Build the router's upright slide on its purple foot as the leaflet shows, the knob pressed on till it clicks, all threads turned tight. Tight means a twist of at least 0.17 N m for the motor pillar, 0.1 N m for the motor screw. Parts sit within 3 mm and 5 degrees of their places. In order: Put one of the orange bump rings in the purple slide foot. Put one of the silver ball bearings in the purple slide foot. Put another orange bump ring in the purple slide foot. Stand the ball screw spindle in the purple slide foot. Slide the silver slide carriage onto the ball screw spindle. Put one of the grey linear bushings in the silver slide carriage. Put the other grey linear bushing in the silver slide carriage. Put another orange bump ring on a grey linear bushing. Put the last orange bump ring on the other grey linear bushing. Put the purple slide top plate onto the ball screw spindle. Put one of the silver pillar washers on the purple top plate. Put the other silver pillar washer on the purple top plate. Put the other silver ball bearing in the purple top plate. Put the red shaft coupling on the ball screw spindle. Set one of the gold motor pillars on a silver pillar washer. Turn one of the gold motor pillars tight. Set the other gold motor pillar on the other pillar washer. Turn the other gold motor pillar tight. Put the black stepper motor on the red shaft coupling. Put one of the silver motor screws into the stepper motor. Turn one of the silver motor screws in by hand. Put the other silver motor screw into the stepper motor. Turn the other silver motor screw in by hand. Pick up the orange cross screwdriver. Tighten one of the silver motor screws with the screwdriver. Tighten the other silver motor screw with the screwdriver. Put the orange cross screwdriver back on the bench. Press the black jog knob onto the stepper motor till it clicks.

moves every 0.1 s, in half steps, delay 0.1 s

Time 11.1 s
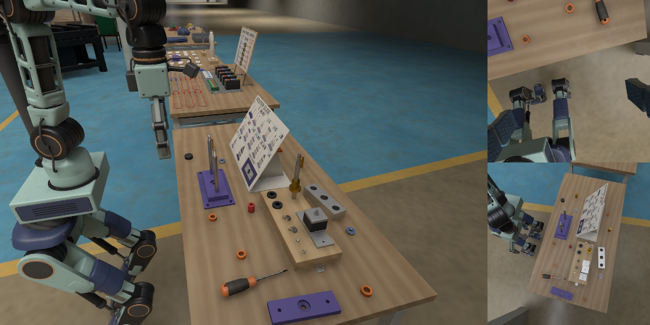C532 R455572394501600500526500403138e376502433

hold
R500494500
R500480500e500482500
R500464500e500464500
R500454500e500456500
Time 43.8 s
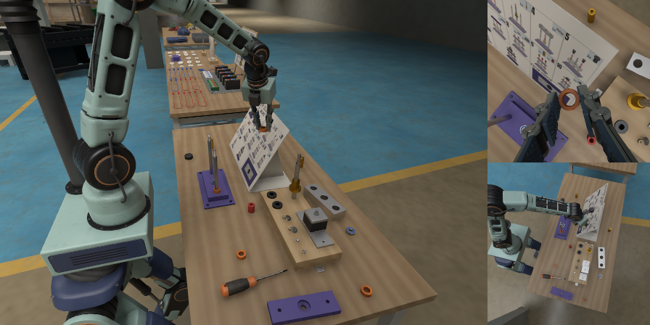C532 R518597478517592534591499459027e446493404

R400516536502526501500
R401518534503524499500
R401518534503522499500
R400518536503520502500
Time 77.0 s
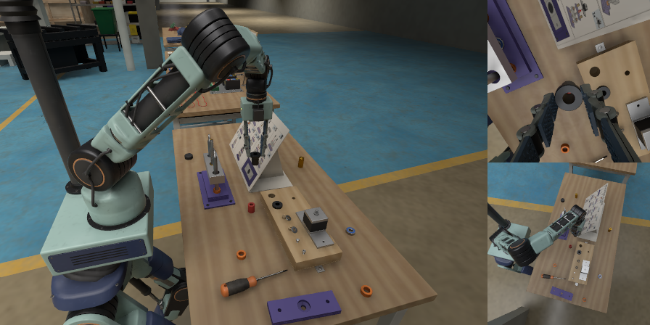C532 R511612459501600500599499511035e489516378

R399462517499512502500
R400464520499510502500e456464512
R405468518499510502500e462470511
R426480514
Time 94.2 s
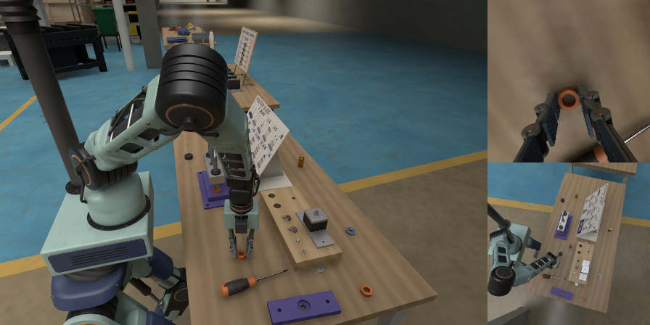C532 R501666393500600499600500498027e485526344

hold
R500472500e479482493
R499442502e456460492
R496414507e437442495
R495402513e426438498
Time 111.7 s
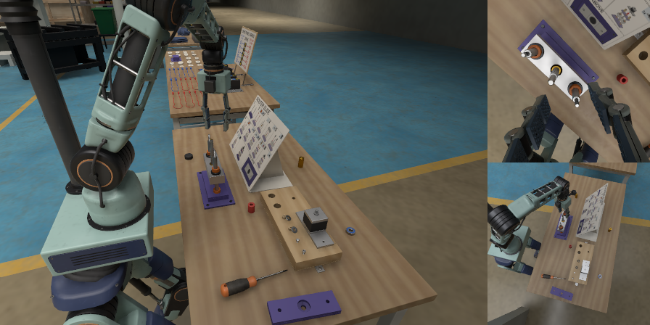C532 R480596474500600501596500472063e463498392

R549516404498524499500
R549524404499524502500
R548530405499526502500
R548534405498528499500
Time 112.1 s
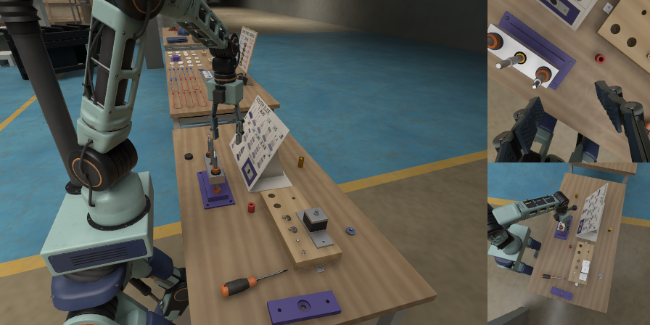C532 R489598456500600501591500458074e455494381

R547540407498528499500
R546544409498528499500
R546546409498528499500e508506473
R544546412498526499500
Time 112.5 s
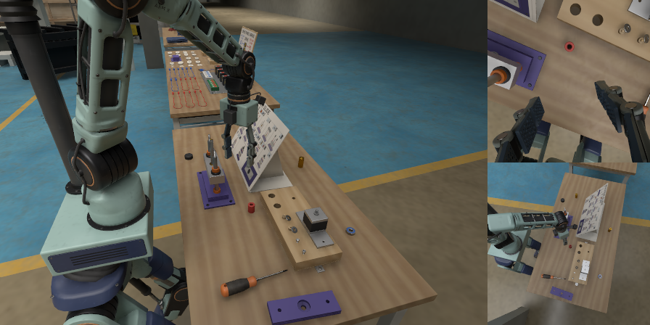C532 R501608434500600501578501438074e452493376

R544548412498526499500
R544550412498528499500
R544550412498526499500
R544550412498526499500
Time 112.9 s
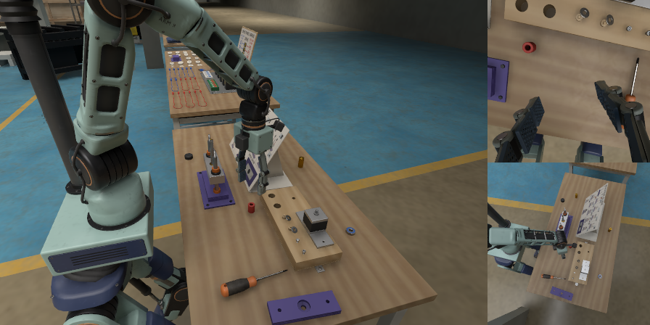C532 R510618414500600501564501423074e456496369

R546548413499526497500e533524461
R546548413499524497500
R544550412498524499500
R546550413498524499500
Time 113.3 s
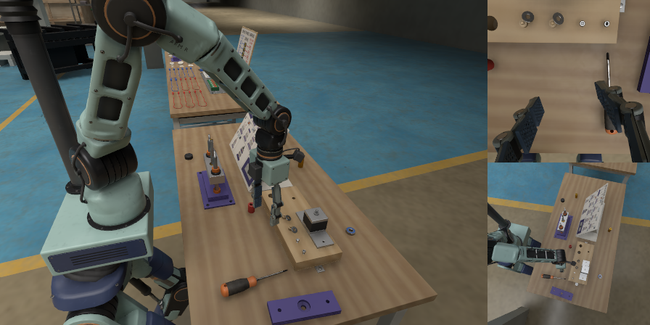C532 R519628397500600500550500413074e464501361

R546550413498522499500
R544550412499520497500
R546550413499520497500e530542457
R546550413498518499500e531546456
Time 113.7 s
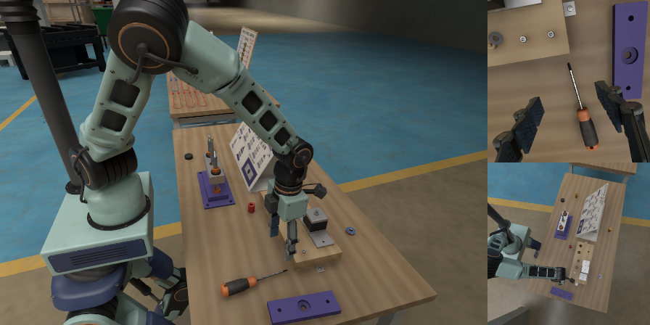C532 R529640376500600500533501406074e471509352

R545552415498516499500e530548459
R541550418499514497500
R534544434499512497500
R524534452498508499500
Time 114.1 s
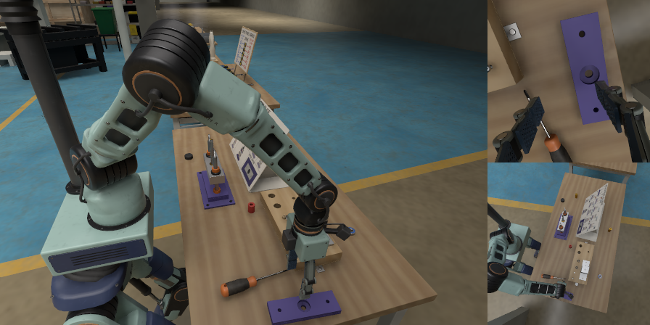C532 R538652357500600500521501402074e478520342

R514518476
hold
hold
hold
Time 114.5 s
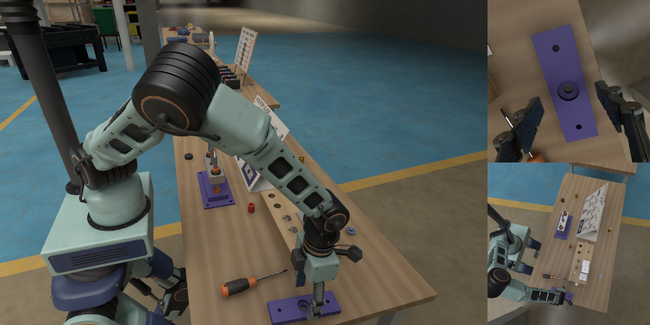C532 R541656350500600500517500401074e481524340

R502520501
R502540501499500497500
R501546503
R499536502
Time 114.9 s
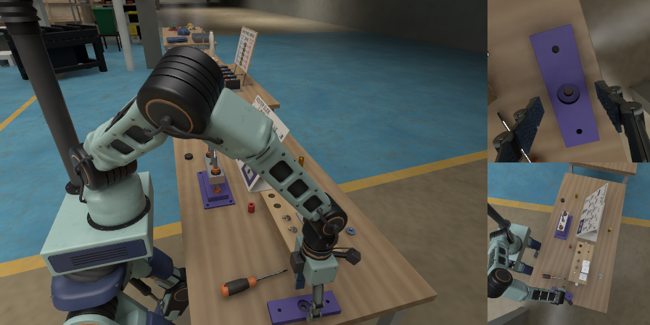C532 R542660350500600499517499402074e483526340

R498520499
hold
hold
R500498500500500500469
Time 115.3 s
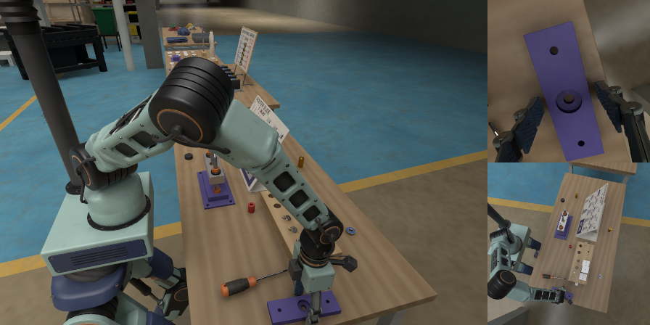C532 R541666350501600499517499402074e485529340

hold
hold
hold
hold
